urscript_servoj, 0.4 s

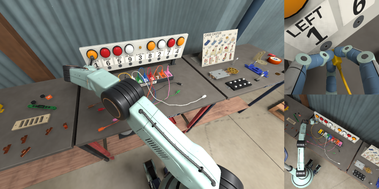R joints -35 50 47 114 -55 46, 722 302 120, 76 -31 -57, -65 -43 -63, 5, tips 0 -4 144, 12 6 145, -13 6 144. Torso joints 160. Base. Head -18 50. Camera 54 186 567, 61 -20 -76, -31 -95 0
servoj([-0.6144, 0.8763, 0.8211, 1.9957, -0.9673, 0.8088])
rq_move(246)
set_thumb([0.000, -0.004, 0.144])
set_index([0.012, 0.006, 0.145])
set_middle([-0.013, 0.006, 0.144])
set_torso([0.160])
set_base([0.000, 0.000, 0.0000])
set_head([-0.3188, 0.8667])

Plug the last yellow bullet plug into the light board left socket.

servoj([-0.6124, 0.8806, 0.8101, 1.9987, -0.9680, 0.8016])
rq_move(255)
set_thumb([0.000, 0.008, 0.137])
set_index([-0.007, -0.006, 0.131])
set_middle([0.004, -0.002, 0.135])
set_base([0.000, 0.000, 0.0003])
set_head([-0.3174, 0.8660])
